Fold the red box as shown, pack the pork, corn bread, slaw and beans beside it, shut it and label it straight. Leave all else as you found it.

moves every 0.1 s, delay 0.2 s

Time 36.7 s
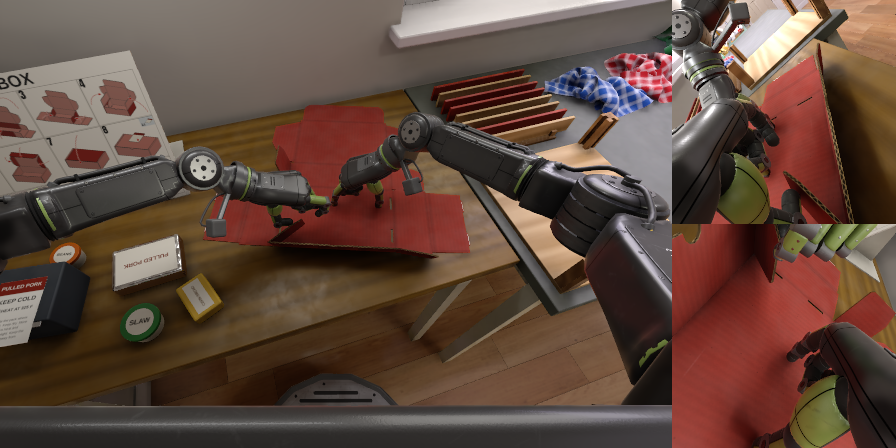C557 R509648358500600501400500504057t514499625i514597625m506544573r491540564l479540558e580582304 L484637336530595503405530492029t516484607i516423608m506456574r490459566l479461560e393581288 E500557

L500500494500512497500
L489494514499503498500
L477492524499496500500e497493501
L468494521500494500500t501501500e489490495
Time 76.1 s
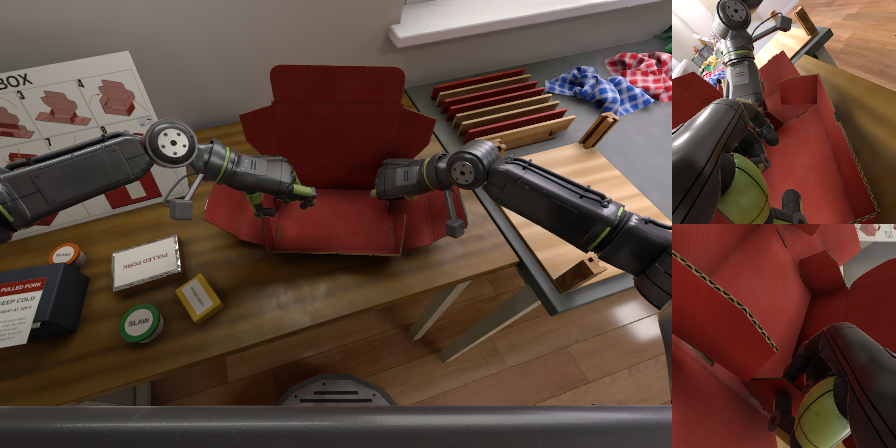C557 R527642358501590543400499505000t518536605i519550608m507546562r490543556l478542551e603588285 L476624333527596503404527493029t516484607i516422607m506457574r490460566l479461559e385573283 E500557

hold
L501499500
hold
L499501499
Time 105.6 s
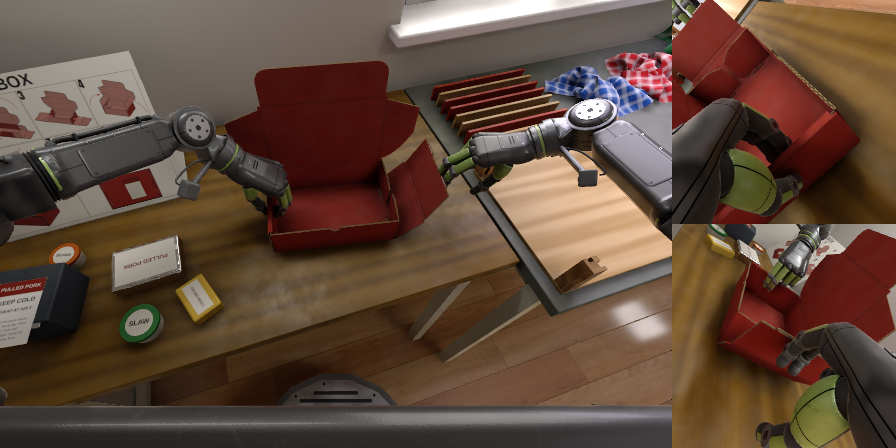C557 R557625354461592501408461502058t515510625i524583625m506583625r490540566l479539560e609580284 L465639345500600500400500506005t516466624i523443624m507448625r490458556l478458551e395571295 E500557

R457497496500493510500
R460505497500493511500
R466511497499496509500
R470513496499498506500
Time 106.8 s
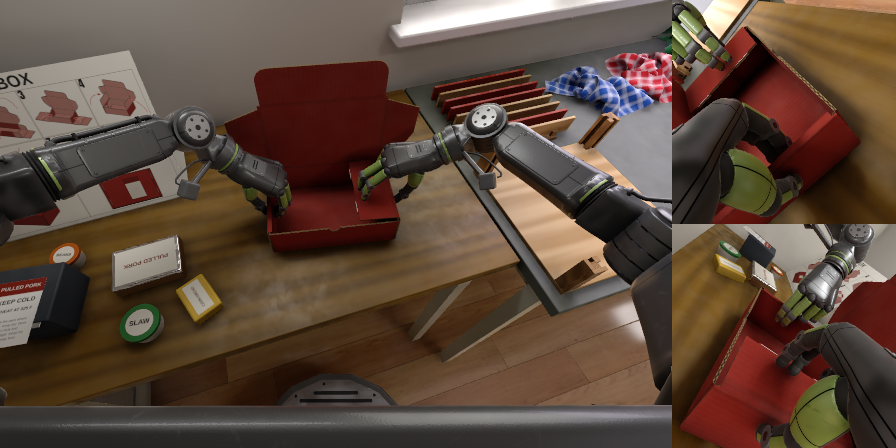C557 R521631351464593497407464491059t515509624i524583625m506583625r490540566l479539560e596585293 L465639345500600500400500506005t515466624i523444624m507448625r490457556l478458551e396570295 E500557

R500502501501500495500t500501500i500495500m500496500
R499503504501500490500m500495500
R499504504501499488500i500495500
R500506501501498487500i500495500m500495500
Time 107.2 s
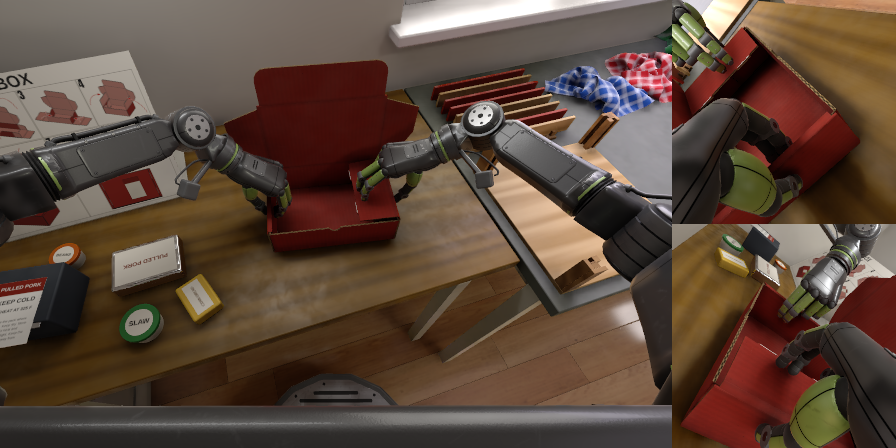C557 R521632352471596498405471490057t515509624i524579625m506582625r490540566l479539560e594584294 L465639345500600500400500506005t515466624i523444624m507448625r490457556l478458551e396570295 E500557

R501506499502497486500i500495500m500495500
R501505498502496486500i500495500m500495500
R501505497502496486500i500495500m500495500
R501506497502496486500t500508499i500497499m500497499r500500499l500500499
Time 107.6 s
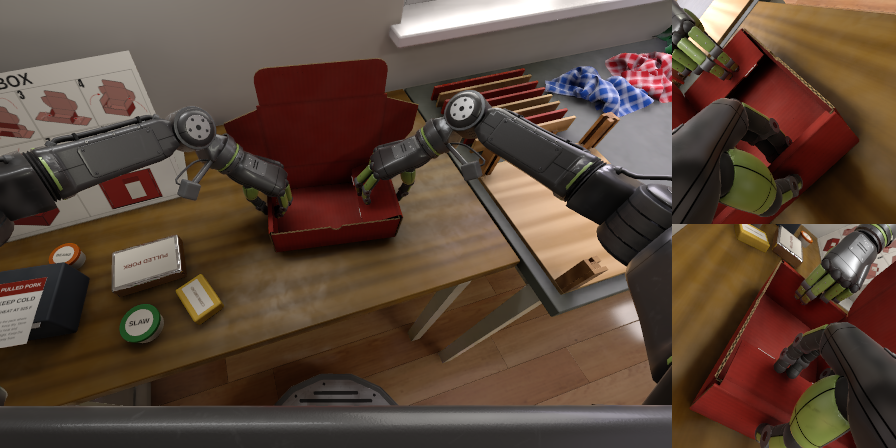C557 R522635352491600499401491486051t515510624i524574625m506577625r490540566l479539560e592580298 L465639345500600500400500506005t515466624i523444624m507448625r490457556l478458551e396570294 E500557

R502507498503496486500r500500498l500500498e491489510
R503507499503497487500
R503505499502499489500t500503500r500500498l501500498
R503504499501500492500
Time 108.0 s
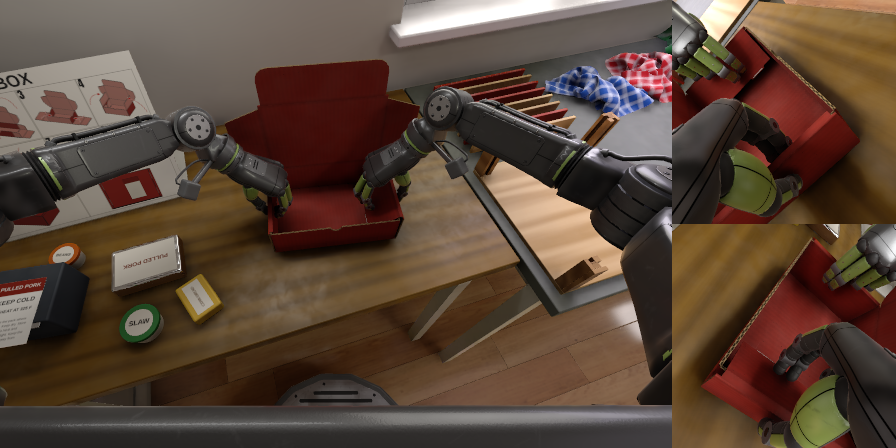C557 R523638352511599503403511481043t516516624i524573625m506574625r490540565l478539558e588576302 L465639345500600500400500506005t515466624i523443624m507448625r490457556l478458551e396570294 E500557

R502503499501500496500t500504500i500495500m500496500
R502501499t500504500
R502500499t500504500i500495500m500496500
Rt500504500i500494500m500496500
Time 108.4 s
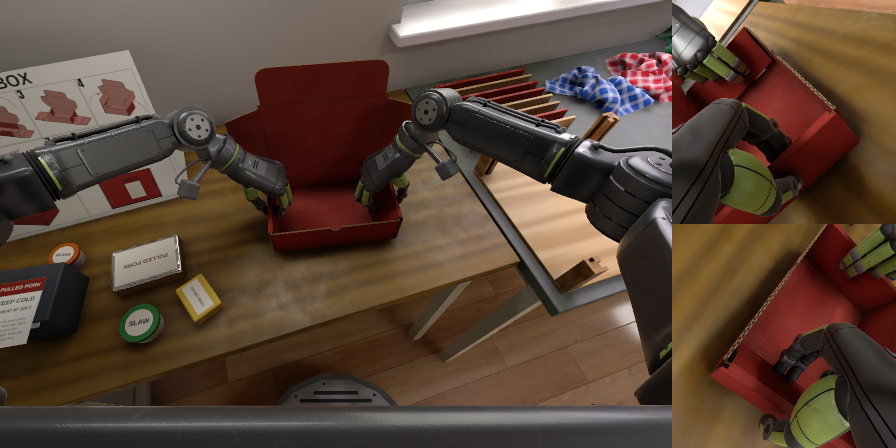C557 R524639352518598504404519481037t516520624i524571625m506572625r490540564l479539557e587575303 L465639345500600500400500506005t515466624i523443624m507448625r490457556l478458551e396570294 E500557

R502499500500500502500t500504500
Ri499494500m500496500
Rt500504499i499493499m500496499
Rm500496499
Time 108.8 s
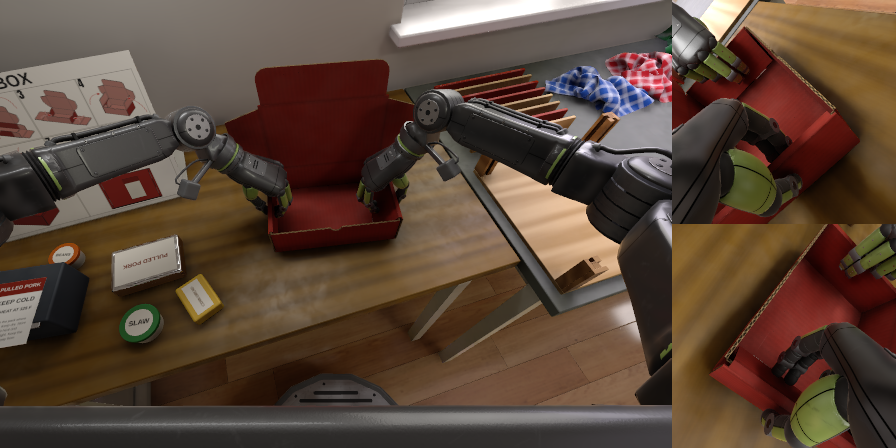C557 R524640352517598504403517481031t516523624i524569626m506569625r490540564l479539557e588575303 L465639345500600500400500506005t515466624i523443624m507447625r490457556l478458551e396570294 E500557

R500499499t500504499i500493498m500496499 L500499499
R501499498499500503500t500505500i500493499
R502500498499500506500t500506500m500497500r500501499l500500499
R504499499498500508500t500508499i499494499m500497500
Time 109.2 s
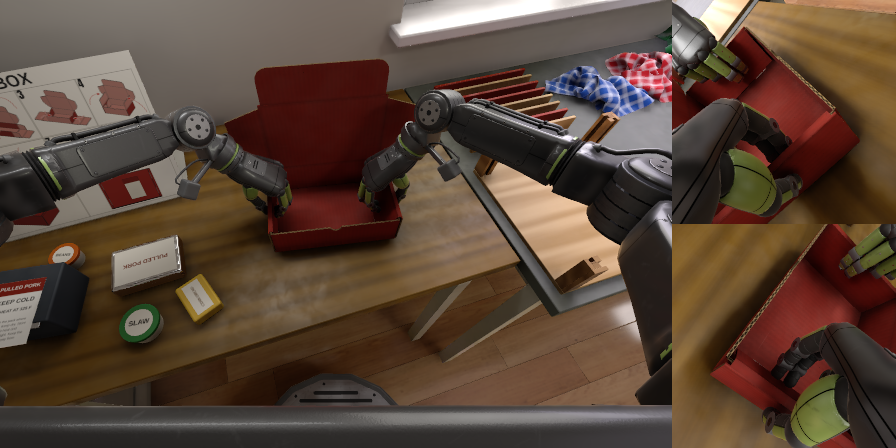C557 R524640352515599503403516481027t516525623i524566625m506566624r490540564l479539557e588576302 L465639345500600500400500506005t515466624i523443624m507447625r490457556l478458551e396570294 E500557

R504498499498501510500t500509498i499492498m500495499
R503499500498502511500t501510498i499490498m500494498r500500499
R503499500498502511500t501510498i499490498m500493498l500500499
R503499499498502512500t501511497r500500499
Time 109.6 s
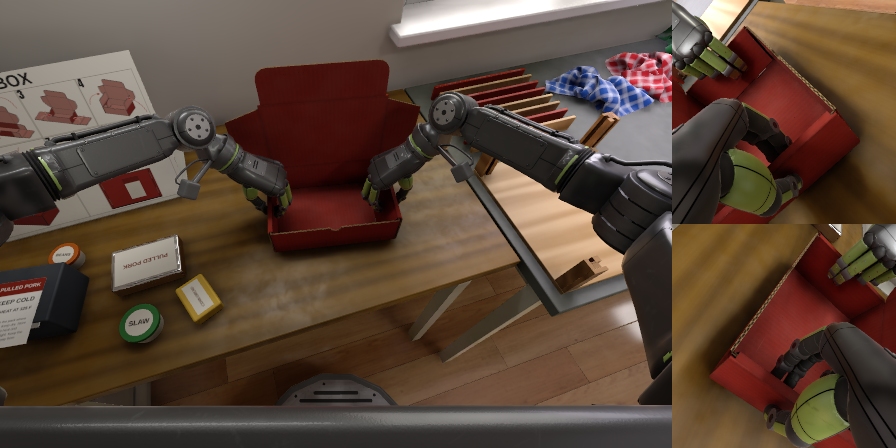C557 R525640352501600500402501482019t515529623i524563625m506563624r490541563l479539557e591579299 L465639345500600500400500506005t515466624i523443624m507448625r490457556l478458551e396570294 E500557

R503499499498502512500t501512497i499492498m500495499
R503499499498502511500t502513497i499492498m500495499r500500499
R503499499498501511500t502514496i499492497m499494498
R503499499499500511500t502515495i499491497m499493497r500500499l500501499
